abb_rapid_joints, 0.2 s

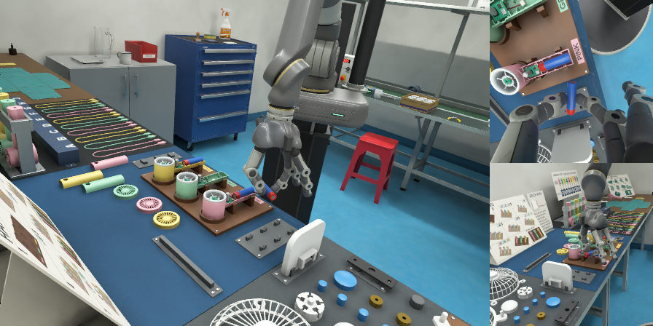R joints 10 22 -2 136 0 22 -143, 435 -68 91, 5 1 -100, -50 86 -2, 12, tips 0 -19 175, 30 99 175, 0 17 177, -30 96 176. Torso joints 810. Base. Camera 1206 -52 502, -90 -10 -42, -16 98 12
MoveAbsJ [9.8,22.3,-1.5,135.7,0.3,22.3,-142.6], vmax, fine, tool0;
g_MoveTo 12.1;
Set_thumb [0.0,-18.7,175.5];
Set_index [30.3,99.0,174.8];
Set_middle [0.0,16.7,177.4];
Set_ring [-30.3,96.3,175.6];
Set_torso [810.4];
Set_base [0.0,0.0,0.0];

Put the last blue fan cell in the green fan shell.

MoveAbsJ [12.2,21.5,-2.7,137.6,3.3,20.3,-139.5], vmax, fine, tool0;
g_MoveTo 0.5;
Set_thumb [0.0,-8.7,171.7];
Set_index [30.3,97.2,175.5];
Set_middle [0.0,0.7,171.4];
Set_ring [-30.3,95.1,176.4];
